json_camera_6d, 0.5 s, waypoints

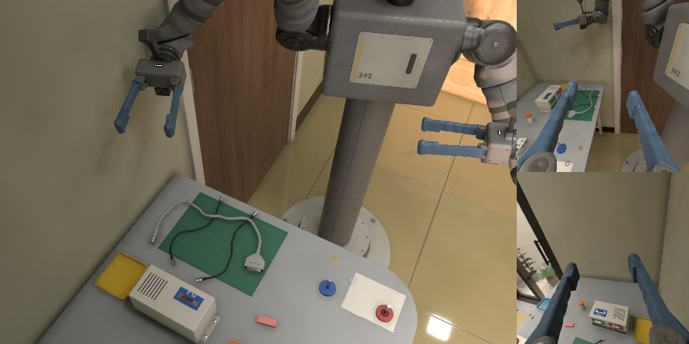R -226 -92 923, -12 85 -51, -99 -9 9, 85. L 371 -80 1019, -93 -13 34, 35 -56 75, 85. Camera 1154, 1 -61 -79
{"right": {"position": [-0.226, -0.092, 0.923], "rotation": [-0.030, -0.517, -0.856, -0.992, -0.091, 0.090], "gripper": 0.085}, "left": {"position": [0.371, -0.080, 1.019], "rotation": [-0.092, -0.817, -0.569, 0.352, -0.561, 0.749], "gripper": 0.085}}

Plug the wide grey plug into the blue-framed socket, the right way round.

{"right": {"position": [-0.196, -0.058, 0.930], "rotation": [0.060, -0.414, -0.908, -0.994, -0.105, -0.017], "gripper": 0.045}, "left": {"position": [0.317, -0.042, 1.035], "rotation": [-0.252, -0.734, -0.631, 0.280, -0.679, 0.678], "gripper": 0.082}}
